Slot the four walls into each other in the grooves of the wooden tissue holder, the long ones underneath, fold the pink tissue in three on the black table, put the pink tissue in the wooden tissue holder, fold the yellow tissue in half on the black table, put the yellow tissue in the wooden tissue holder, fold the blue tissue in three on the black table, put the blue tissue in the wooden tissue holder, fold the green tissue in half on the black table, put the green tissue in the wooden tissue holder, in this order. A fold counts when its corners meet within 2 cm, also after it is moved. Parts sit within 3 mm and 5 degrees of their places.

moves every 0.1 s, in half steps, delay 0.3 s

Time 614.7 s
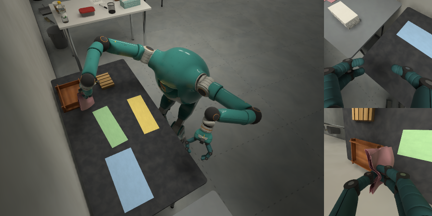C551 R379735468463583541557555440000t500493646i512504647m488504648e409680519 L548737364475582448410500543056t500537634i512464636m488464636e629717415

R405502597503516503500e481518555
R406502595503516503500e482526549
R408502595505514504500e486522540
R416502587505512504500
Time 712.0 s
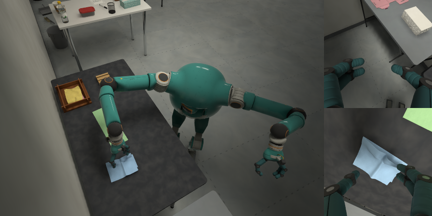C551 R448766369500599486558511580084t500449646i512550647m488550647e429705448 L634738339496582442400500506056t500537634i512464636m488464636e691717416

R504502493511534495500e513496476
R503502494507522496500
hold
R500502500500504500500
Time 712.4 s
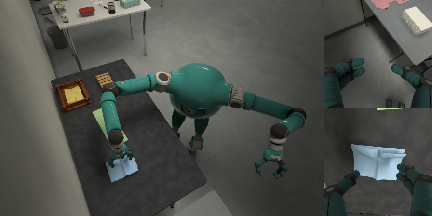C551 R450767367500600498585501552084t500449646i512550647m488550647e432706441 L634738339496582442400500506056t500537634i512464636m488464636e691717416

hold
hold
hold
hold
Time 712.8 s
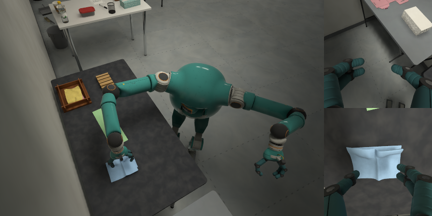C551 R450767367501600500589499546084t500449646i512550647m488550647e433706440 L634738339496582442400500506056t500537634i512464636m488464636e691717416

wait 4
R491508508501504501500t500494500i500506500m500506500
R484518518501508501500
R481522521500510500500
R481522521500508500500
R486518520
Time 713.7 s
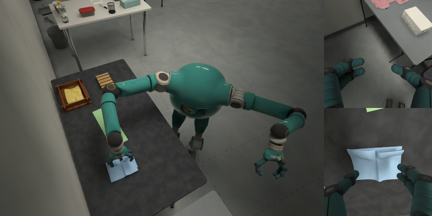C551 R448769368501600500590499544092t500445646i512554647m488554647e432706441 L634738339496582442400500506056t500537634i512464636m488464636e691717416

R490516518500502500500
R491516517
R491516517
R491518514
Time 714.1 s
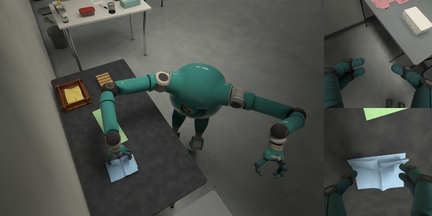C551 R445773373501600500592499540096t500443646i512556647m488556647e429707446 L634738339496582442400500506056t500537634i512464636m488464636e691717416

R491520514
R493522513
R496522510
R496522507
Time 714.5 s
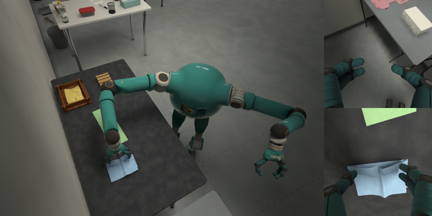C551 R444777376501600500592499540096t500443646i512556647m488556647e428708449 L634738339496582442400500506056t500537634i512464636m488464636e691717416

R496522504
R499514501
R501502501
R503482500
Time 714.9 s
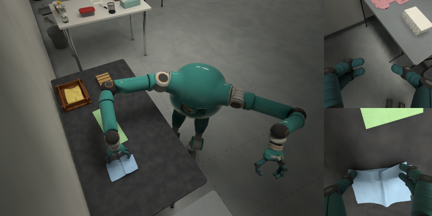C551 R442782378501600500592499540096t500443646i512556647m488556647e427709450 L634738339496582442400500506056t500537634i512464636m488464636e691717416

R501462496t500505500i500496500m500496500
R509448483500498500500i500495500m500495500
R518446469500494500500
R521456461501490501500t500502500i500498500m500498500
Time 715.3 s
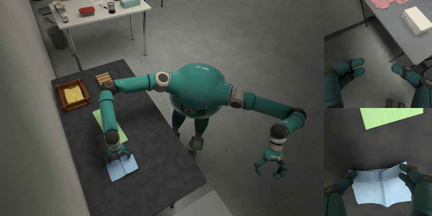C551 R443778377501600500592499540095t500444646i512556647m488556647e427708450 L634738339496582442400500506056t500537634i512464636m488464636e691717416

R519470462501490501500t500508500i500495500m500495500
R513484476500494500500t500498500i500499500m500499500
Rt500503500i500495500m500495500
Rt500497500i500501500m500501500
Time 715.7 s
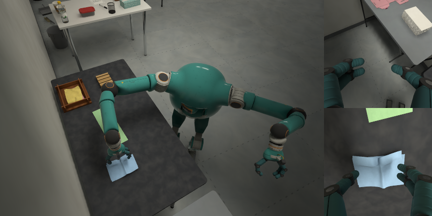C551 R446769370500600501589499545085t500449646i512551647m488551647e431707443 L634738339496582442400500506056t500537634i512464636m488464636e691717416

R500500500
hold
hold
hold
hold
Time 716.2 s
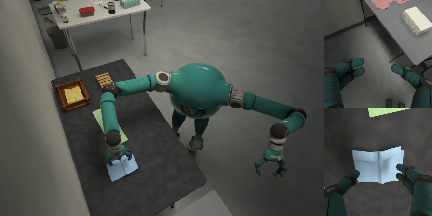C551 R447768369501600501589499546085t500448646i512550647m488550647e431707442 L634738339496582442400500506056t500537634i512464636m488464636e691717416

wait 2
R501502501500492500500t500509500i500492500m500492500e501494499
R504504501500482500500t500513500i500488500m500488500
R507504504499470501500i500488500m500488500
R508508509499458501500i500488500m500488500
R511510512499448501500t500504500i500488500m500488500
R514510512497440500500t500511500i500489500m500489500
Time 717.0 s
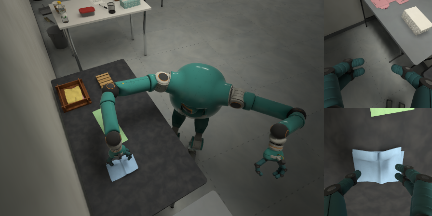C551 R448769369501600501584499554067t500457646i512542647m488542647e431706442 L634738339496582442400500506056t500537634i512464636m488464636e691717416

R515510510496436501500i500495500m500495500
R515512510497436503500t500503499i500497499m500497499
R515512513499436501500t500511497i500489498m500489498
R515510513499434501500t500505499i500497499m500497499e497496508
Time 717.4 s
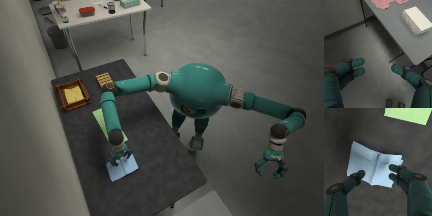C551 R450771372501600499557500582046t500466646i512529647m488529647e430707445 L634738339496582442400500506056t500537634i512464636m488464636e691717416

R514510512497434503500t500511498i500494499m500494499
R514510512496436501500t500497501i500504501m500504501
R514512512497438500500i500504501
R513512510499442501500
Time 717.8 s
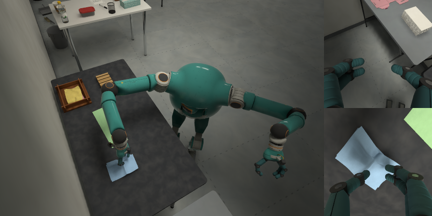C551 R454773374500600498512502599031t500475644i512523646m488523646e429707446 L634738339496582442400500506056t500537634i512464636m488464636e691717416

R511508509499452501500
R508506506499464501500
R504510504500478500500
R503516503500488500500
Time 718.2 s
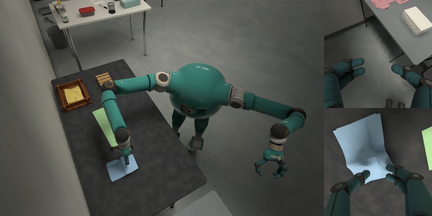C551 R456776376501600497468504595037t500472645i512526646m488526646e428708448 L634738339496582442400500506056t500537634i512464636m488464636e691717416

R501518501
R500520500500498500500
R500520500
R500520500
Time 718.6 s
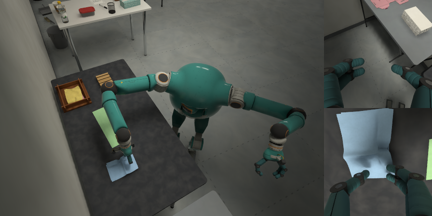C551 R457778377502600497454504589037t500472645i512527646m488526646e428709448 L634738339496582442400500506056t500537634i512464636m488464636e691717416

hold
R500504500
Rt500503500i500498500m500497500
R499504501t500502500
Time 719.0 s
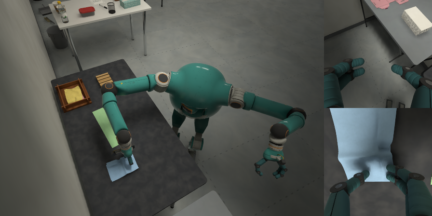C551 R457782377502600497454504589037t500472645i512526646m488526646e428711448 L634737339496582442400500506056t500537634i512464636m488464636e691717416

R497504503499500499500t500504500i500497500
R497504503t500512497i500491498m500491498
R499504501t500502500i500498500m500498500
Rt500498501i500501501m500501501
Ri500504502m500505502
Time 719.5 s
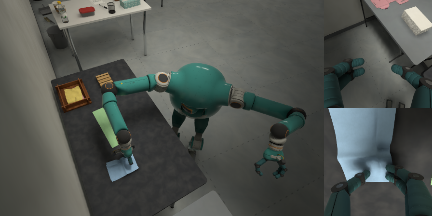C551 R457782378502600497454504589031t500475645i512524646m488524646e428711449 L634738339496582442400500506056t500537634i512464636m488464636e691717416

Ri500504502m500505502
Ri500504502m500505502
Ri500504501m500505501
Rt500498500i500505501m500506501
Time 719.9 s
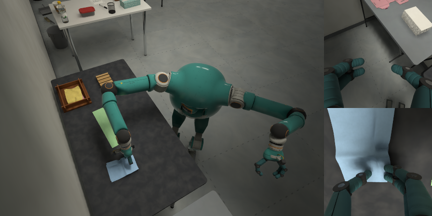C551 R457782378502600496454505588028t500476645i512522646m488521646e428711449 L634738339496582442400500506056t500537634i512464636m488464636e691717416

Ri500507501m500507501
R500504500
R501504499t500497500i500508501m500508501
R500504497t500498500i500507501m500508501
R500506497501500501500i500507501
R500506500506500503500i500505501
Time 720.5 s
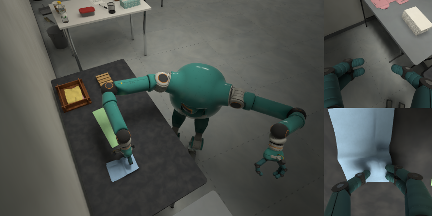C551 R457782378502600496454504588034t500474645i512525646m488525647e428711448 L634738339496582442400500506056t500537634i512464636m488464636e691717416

hold
Rt500501500i500502501m500502501
Rt500504499i500497499m500498499
R499506504t500511497i500491498m500491498
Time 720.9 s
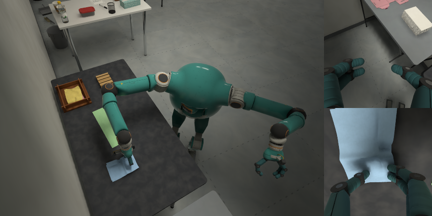C551 R458782377501600499453502588040t500472645i512529647m488530647e429711446 L634738339496582442400500506056t500537634i512464636m488464636e691717416

R497506506t500519493i500484496m500484496
Rt500522491i500482495m500482495
R499502501t500493503i500502502m500501502
hold
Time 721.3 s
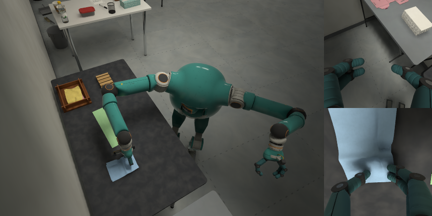C551 R457782378501600499453501589029t500479644i512525645m488525645e428711447 L634737339496582442400500506056t500537634i512464636m488464636e691717416

hold
Ri500507502m500507502
Ri500506501m500506501
hold
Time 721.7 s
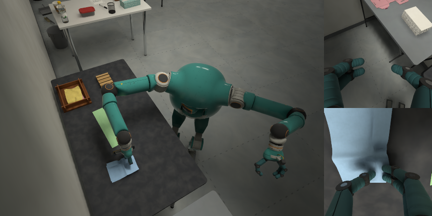C551 R457782378501600499454502589023t500479645i512519646m488519646e428711447 L634737339496582442400500506056t500537634i512464636m488464636e691717416

R500500500i500505501m500505501
hold
hold
Ri500502501m500502501
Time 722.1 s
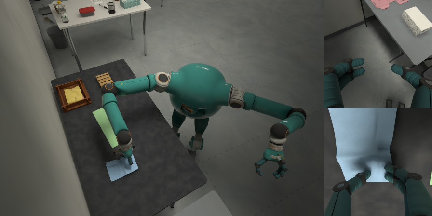C551 R457782378501600499454502589030t500476646i512523646m488523646e428711447 L634738339496582442400500506056t500537634i512464636m488464636e691717416

hold
R500504500m500501501
R499506501i500501501
R500508503
Ri500500501m500500501
hold
Ri500501500
Rm500501500
R500508500
Rm500501500
Rt500499500
R500506500497500500500t500498500i500503501m500502501
R501504499t500499500i500502501
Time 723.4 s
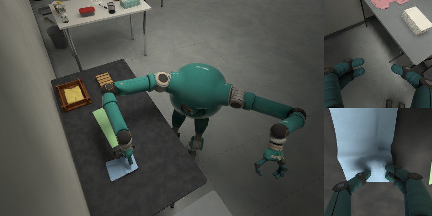C551 R457782378501600499454501589031t500476646i512524646m488524646e428711447 L634738339496582442400500506056t500537634i512464636m488464636e691717416

Rt500497500i500505501m500505501
R501504496
R501506496i500505500m500505500
R501506499504500501500
Ri500503500
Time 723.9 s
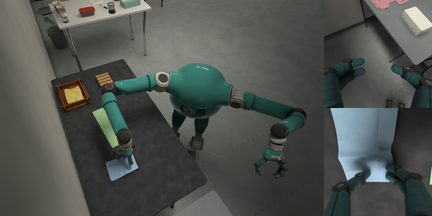C551 R457782378501600498454502589035t500473646i512526647m488526647e428711447 L634738339496582442400500506056t500537634i512464636m488464636e691717416

Rt500501500
Rt500503499i500499500m500499500
R497504503t500509498i500493499m500494499
Rt500517495i500487497m500487497
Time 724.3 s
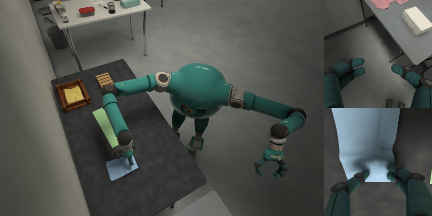C551 R458782377500600500453500589039t500472646i512528646m488528646e429711446 L634738339496582442400500506056t500537634i512464636m488464636e691717416

R499504504t500523491i500481495m500481495
Rt500517493m500485496
R499500501t500487505i500507503m500507503
hold
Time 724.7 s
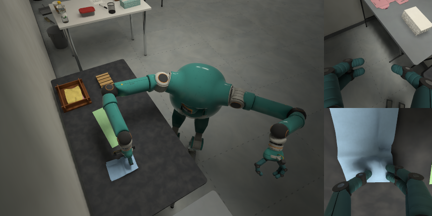C551 R457782378500600500453500589019t500484642i512520645m488520645e429711446 L634737339496582442400500506056t500537634i512464636m488464636e691717416

R500500500
Ri500507502m500507502
Rt500497500i500506501
R500500500m500505501
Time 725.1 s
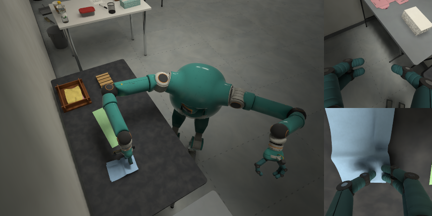C551 R457782378500600500454500589023t500479645i512519646m488519645e428711447 L634737339496582442400500506056t500537634i512464636m488464636e691717416

Rt500498500i500505501
Ri500504501m500505501
Rt500500501i500503501m500503501
Rt500501500
